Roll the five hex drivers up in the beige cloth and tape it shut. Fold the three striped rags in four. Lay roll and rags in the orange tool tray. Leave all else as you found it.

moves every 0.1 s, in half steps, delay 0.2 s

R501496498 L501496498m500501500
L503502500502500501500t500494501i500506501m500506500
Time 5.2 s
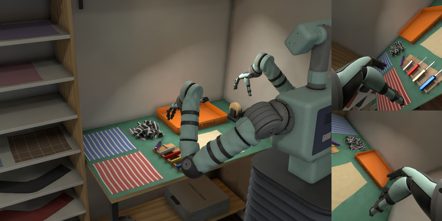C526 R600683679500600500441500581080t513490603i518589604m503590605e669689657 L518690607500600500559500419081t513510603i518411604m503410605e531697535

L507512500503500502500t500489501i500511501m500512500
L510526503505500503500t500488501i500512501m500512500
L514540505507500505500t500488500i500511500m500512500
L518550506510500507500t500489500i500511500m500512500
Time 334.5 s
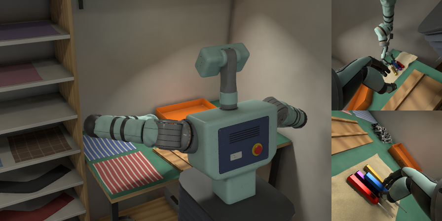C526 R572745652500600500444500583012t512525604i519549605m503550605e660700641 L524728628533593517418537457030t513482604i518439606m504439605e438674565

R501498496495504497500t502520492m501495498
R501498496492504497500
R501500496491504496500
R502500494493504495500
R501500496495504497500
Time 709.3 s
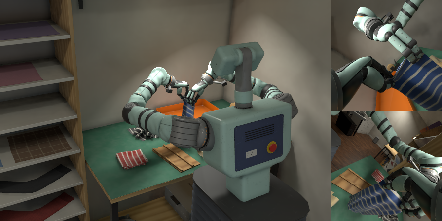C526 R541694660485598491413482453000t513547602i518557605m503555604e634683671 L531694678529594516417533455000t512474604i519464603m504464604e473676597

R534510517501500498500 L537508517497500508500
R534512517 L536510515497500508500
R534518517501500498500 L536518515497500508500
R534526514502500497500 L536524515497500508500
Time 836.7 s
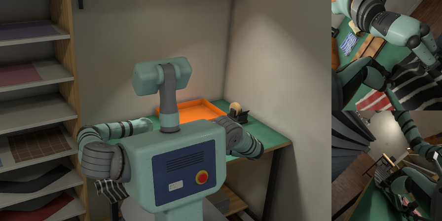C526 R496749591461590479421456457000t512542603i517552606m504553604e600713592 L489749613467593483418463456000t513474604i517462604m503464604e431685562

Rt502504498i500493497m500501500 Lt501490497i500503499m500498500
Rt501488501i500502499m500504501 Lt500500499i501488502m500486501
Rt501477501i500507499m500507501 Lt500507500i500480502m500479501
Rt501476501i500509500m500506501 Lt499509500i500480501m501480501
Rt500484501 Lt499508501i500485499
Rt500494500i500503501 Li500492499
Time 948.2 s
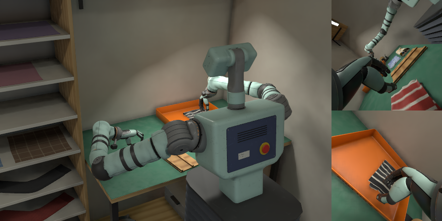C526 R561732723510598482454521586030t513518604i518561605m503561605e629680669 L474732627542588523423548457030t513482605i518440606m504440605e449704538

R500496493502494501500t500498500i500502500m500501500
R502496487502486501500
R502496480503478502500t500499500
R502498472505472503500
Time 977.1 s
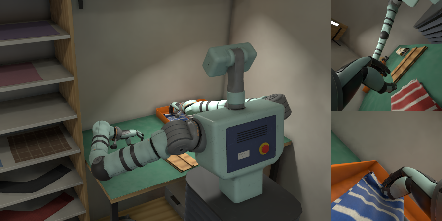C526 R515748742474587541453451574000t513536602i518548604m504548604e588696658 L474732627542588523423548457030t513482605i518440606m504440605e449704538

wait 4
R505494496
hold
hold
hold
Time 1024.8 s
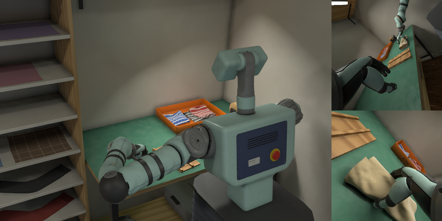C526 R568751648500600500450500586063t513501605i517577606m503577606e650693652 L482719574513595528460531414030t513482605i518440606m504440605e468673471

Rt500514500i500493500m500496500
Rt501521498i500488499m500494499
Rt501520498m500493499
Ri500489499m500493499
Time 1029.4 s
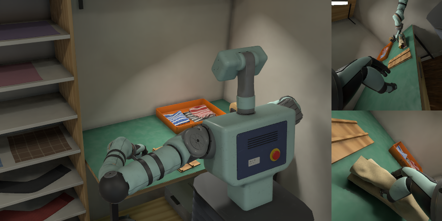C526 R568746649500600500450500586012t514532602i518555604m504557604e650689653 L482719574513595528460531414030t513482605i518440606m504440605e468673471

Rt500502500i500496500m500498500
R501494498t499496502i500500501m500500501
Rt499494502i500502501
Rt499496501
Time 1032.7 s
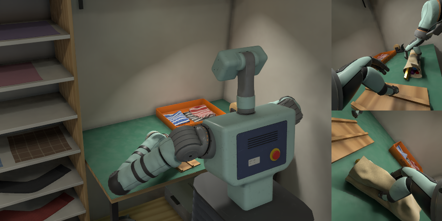C526 R568747649500600500450500586019t512524604i518555606m504556605e650690653 L527735632557579523487536408045t513490605i518432606m503432605e467719536

R500498497 L533512536501496488500
L528512530501496491500
L522512521502496494500e533522516
L516514512
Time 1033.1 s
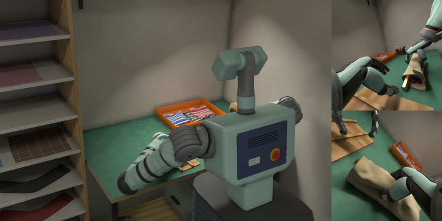C526 R568747649500600500450500586019t512524604i518555606m504556605e650690653 L535738640564573524493537407045t513490605i518432606m503432605e474724543

L513514506
L511514505
L509512504
L508508503
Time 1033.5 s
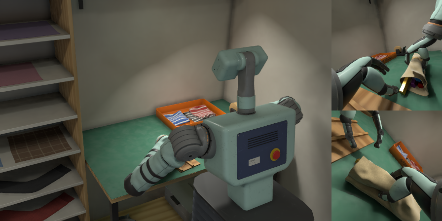C526 R568747649500600500450500586019t512524604i518555606m504556605e650690653 L538742644565571525495537407045t513490605i518432606m503432605e479727545

L504504501
hold
L501498498
hold
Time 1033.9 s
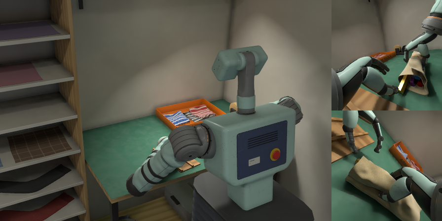C526 R568747649500600500450500586019t512524604i518555606m504556605e650690653 L540744644565572525495537407045t513490605i518432606m503432605e480727545

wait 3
L500496497
R500498497 L498496496
L498496496
hold
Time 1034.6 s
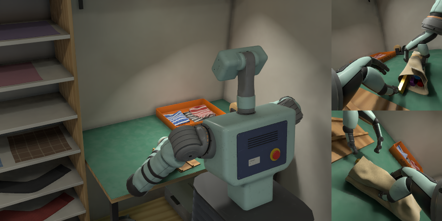C526 R568747649500600500450500586019t512524604i518555606m504556605e650690653 L540744644565572525495537407045t513490605i518432606m503432605e480727545

hold
R500498497 L501498498501500498500
Rt500498500i500502500m500502500 L501502498
Rt500493500i500506500m500506500 L503506500
Rt500490500i500509500m500508500 L503508500
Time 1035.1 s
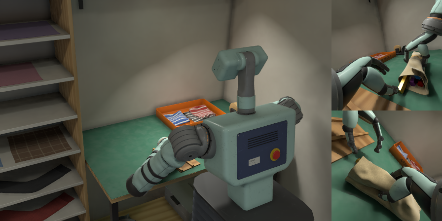C526 R568747649500600500450500586019t512524604i518556606m504556605e650690653 L540744644566571526495538408045t513490605i518432606m503432605e480727545

L503508500
L503506500498500499500
L501506498
Rm500501500 L501504498
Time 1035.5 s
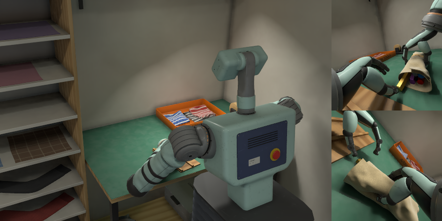C526 R568747649500600500450500586037t512514604i518564606m504564605e650690653 L540747645566571525495537407045t513490605i518432606m503432605e480728545

Rt501500500 L501504498
L501502498
hold
hold
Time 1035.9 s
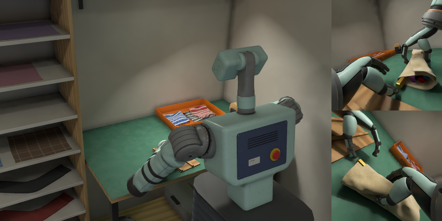C526 R568747649500600500450500586038t512514604i518565606m504565605e650690653 L540748645566571525495537407045t513490605i518432606m503432605e480728545

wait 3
L503498500
L504498501
L506498502502500501500
L508500503
L509498501
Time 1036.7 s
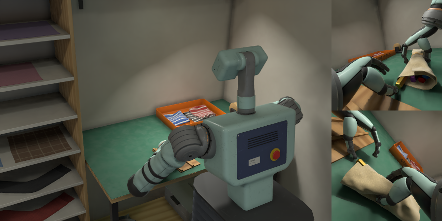C526 R568747649500600500450500586038t513514604i518565606m504565605e650690653 L541748645566571525495537407045t513490605i518432606m503432605e481728546

L510496503
L512498504
L511498505
Rt500501501 L511498505
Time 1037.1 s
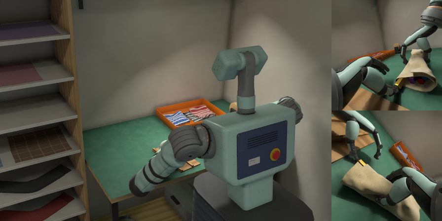C526 R568747649500600500450500586038t513514604i518565606m504565605e650690653 L543749646566571525495538407045t513490605i518432606m503432605e483729547

L512498504
L512496504
L512496504t500499499
Rt501501500 L510498503
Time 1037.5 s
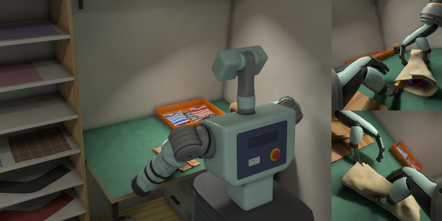C526 R568747649500600500450500586039t512514605i518565606m504565605e650690653 L545749648566571525495538407046t512490605i518432606m503432605e485730549

Rt501502499 L506498502
L503496500t501499500
hold
Rt500501499
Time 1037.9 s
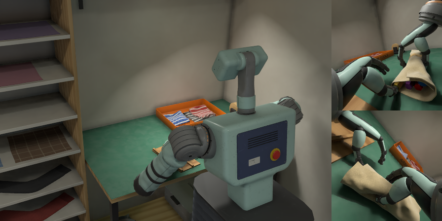C526 R568747649500600500450500586038t513514605i518565606m504565605e650690653 L547749649566571525495538407045t512490604i518432606m503432605e486730549

hold
hold
Rm500499500
hold
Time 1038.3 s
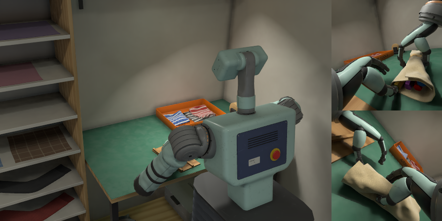C526 R568747649500600500450500586038t513514604i518565606m504565605e650690653 L547749649566571525495538407045t513489604i518432606m503432605e487730549

hold
hold
Rt500500501 Lt500501500
hold
hold
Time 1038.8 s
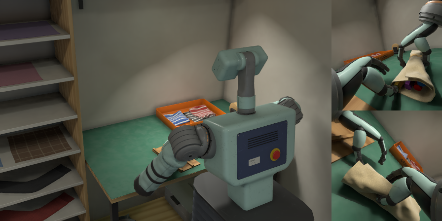C526 R568747649500600500450500586038t513514604i518565606m504565605e650690653 L547749649566571525495538407045t513489604i518432606m503432605e487730549

hold
L503496500
hold
Rm499499499 L504496501t500499500
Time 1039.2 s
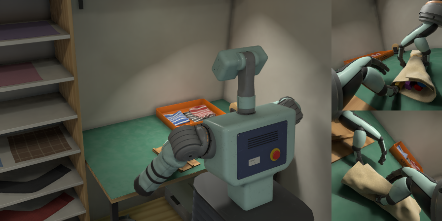C526 R568747649500600500450500586039t513513605i518565606m504565605e650690653 L547749649566571525495538407045t513490604i518432606m503432605e487730550

Rt500502499 L506496499
L506496499
L506496502
L506496502
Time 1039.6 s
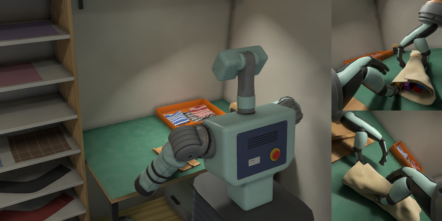C526 R568747649500600500450500586038t513514605i518565606m503564605e650690653 L548749649566571525495538407045t513490604i518432606m503432605e488731550

Rm501500500 L507496500
L509496501t500499501
Rt501501500 L509498501
L506498502
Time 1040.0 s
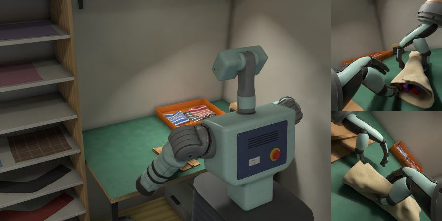C526 R568747649500600500450500586038t513514604i518565606m503565605e650690653 L550748650566571526495538407045t512490604i518432606m503432605e489731551

L506496502
Rm500500501 L507496500t501500500
Rt500500501
hold
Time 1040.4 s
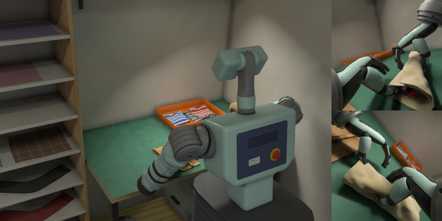C526 R568747649500600500450500586038t513514604i518565606m504565605e650690653 L551748651566571525495538407045t512489605i518432606m503432605e490731552

hold
L501498498
hold
hold
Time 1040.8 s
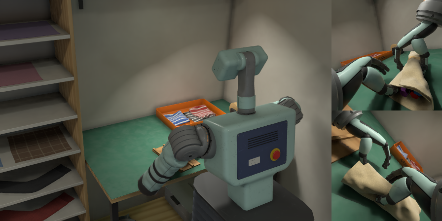C526 R568747649500600500450500586039t513514605i518565606m504565606e650690653 L552749651566571525495538407045t513489605i518432606m503432605e490731552

hold
L495496497
R500496497t500502499 L492494494
L490494493
R500494497 L487496491
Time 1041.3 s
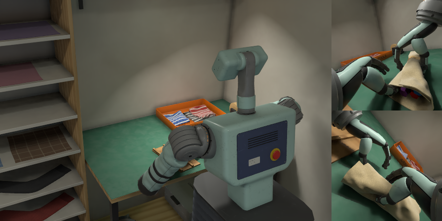C526 R568747649500600500450500586039t513514605i518565606m504565606e650690653 L551749651566571525495538407045t513489605i518432606m503432605e490731551

L485496490
R500494497 L485494490
R498494499t501500500 L485492490
R498492499 L485490487
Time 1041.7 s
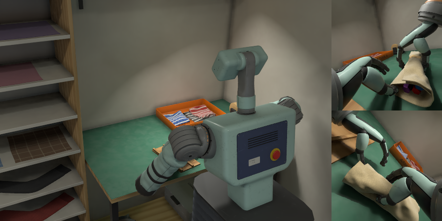C526 R568747649500600500450500586038t513515604i518565606m504565606e650690653 L549748649566571526495538407045t513489605i518432606m503432605e488731550

L485486487
R500492497 L484486488
R498492496 L483484486
L483482483
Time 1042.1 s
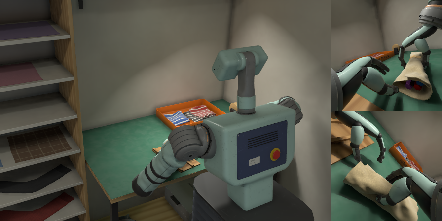C526 R568746649500600500450500586038t513514604i518565606m504565606e649689653 L545746647566571526495538407045t513489605i518432606m503432605e484729547

R500494497t499500500 L484478481
R500492497 L482476480
L482474477
R498494496 L482476477
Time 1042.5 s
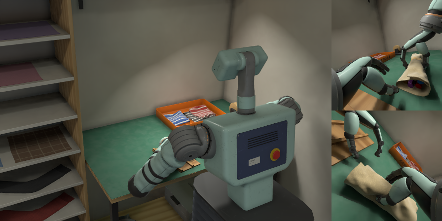C526 R568745648500600500450500586038t513514604i518565606m504565606e649689653 L541743643566571526495538407045t513489605i518432606m503432605e480728544

L486480482
R500494497 L490482486
hold
hold
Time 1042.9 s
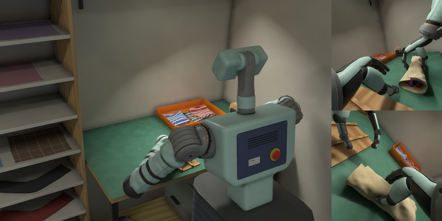C526 R567745648500600500450500586038t512514604i518565606m504565606e649689654 L537738639566571526495538407045t513489605i518432606m503432605e476726540

Rt501499501
hold
Rt501500500 L500496497
hold
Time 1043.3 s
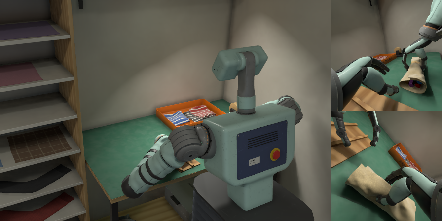C526 R567745648500600500450500586039t512513605i518565606m504565606e649689654 L537738639566571526495538407045t513489605i518432606m503432605e476726540

hold
Rt500501500
Rt500503500i500496500m500496500
Rt500505500i500494500m500494500
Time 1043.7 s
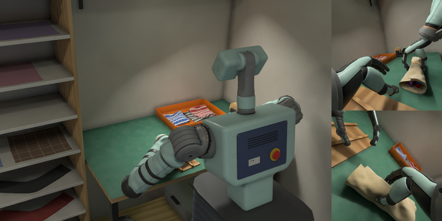C526 R567745648500600500450500586039t513513605i518565606m504565606e649689654 L537737639566571526495538407045t513489605i518432606m503432605e475726540

Rt500505500i500494500m500494500
Rt500505500i500494500m500494500
Rt500505500i500494500m500494500
Rt500505500i500494500m500494500
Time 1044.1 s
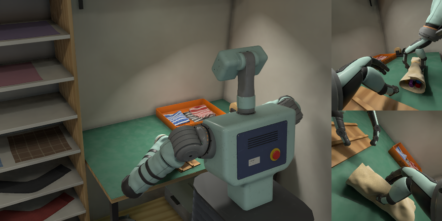C526 R567745648500600500450500586029t513517605i518559606m504559606e649689654 L537737639566571526495538407045t513489605i518432606m503432605e475726540

Rt500506500i500493500m500494500
Rt500506499i500493499m500493499
Rt500506499i500493499m500493499
Rt500507499i500493499m500493499
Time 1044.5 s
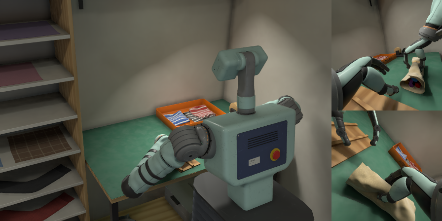C526 R567745648500600500450500586018t513522605i518552606m504553606e649689654 L537737639566571526495538407045t513489605i518432606m503432605e475726540

Rm500494500
Rt500501500i500494500m500494500
Ri500498499m500493499
Rm500492498
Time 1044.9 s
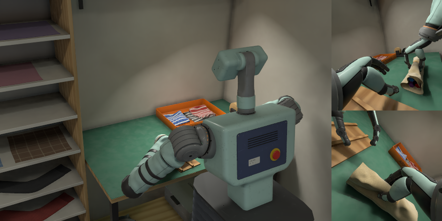C526 R567745648500600500450500586013t512522605i518548606m504547607e649689654 L537737639566571526495538407045t513489605i518432606m503432605e476726540

Rt501510498i499493498m500496498
Rt502517496i499489497m500495497
Rt502524493i498485495m501493495
Rt503525492i498484493m501492495
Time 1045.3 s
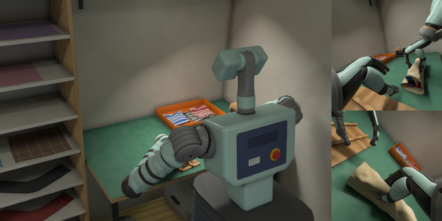C526 R567745648500600500450500586012t512520605i518546606m503544607e649689654 L537737639566571526495538407045t513489605i518432606m503432605e476726540

hold
hold
hold
hold
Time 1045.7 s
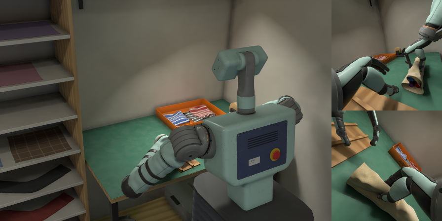C526 R567745648500600500450500586009t512522605i516544606m504543605e649689654 L537737639566571526495538407045t513489605i518432606m503432605e476726540

hold
hold
hold
hold
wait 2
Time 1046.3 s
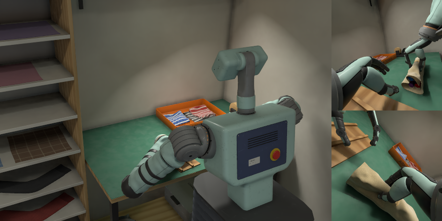C526 R567744648500600500450500586009t512522605i516545606m504543605e649689654 L537737639566571526495538407045t513489605i518432606m503432605e475726540

hold
hold
hold
hold
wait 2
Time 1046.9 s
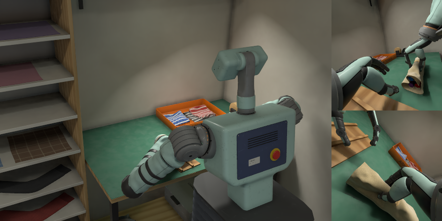C526 R567745648500600500450500586009t512522605i516544606m504543605e649689654 L537737639566571526495538407045t513489605i518432606m503432605e475726540

hold
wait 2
R501496498t503526491i500484493m500492496
R501494498
R500492497
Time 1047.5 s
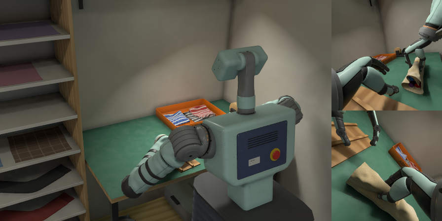C526 R567744648500600500450500586009t512522605i516544606m503543605e649689654 L537737639566571526495538407045t513489605i518432606m503432605e475726540

R500492497t503526491
R502492497
R502490497
R500490497
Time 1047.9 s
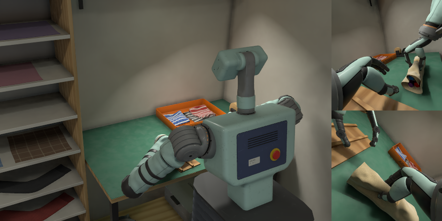C526 R567744648500600500450500586008t512523605i517544606m502543605e649689654 L537737639566571526495538407045t513489605i518432606m503432605e475726540

R498490499
R500490500
R501490498
R501490498
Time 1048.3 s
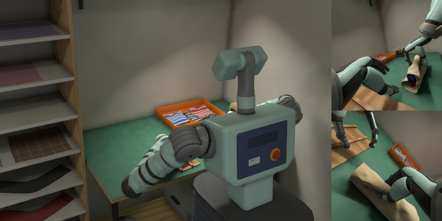C526 R567742648500600500450500586008t512523605i517544606m502543605e649688654 L537737639566571526495538407045t513489605i518432606m503432605e476726540

hold
hold
hold
hold
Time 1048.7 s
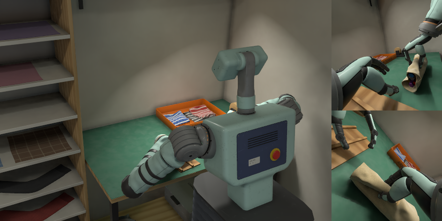C526 R567741648500600500450500586008t512523605i517544606m502543605e649687654 L537737639566571526495538407045t513489605i518432606m503432605e476726540

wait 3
R500494497
R500492497
R500490497
R501490498
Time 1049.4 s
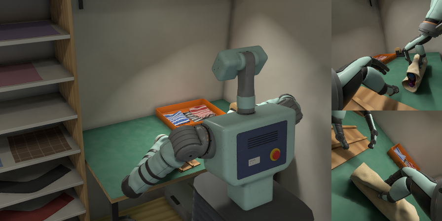C526 R567741648500600500450500586008t512523605i517544606m502543605e649687654 L537737639566571526495538407045t513489605i518432606m503432605e476726540

R501490498
R500488497
R498488499
R500490500
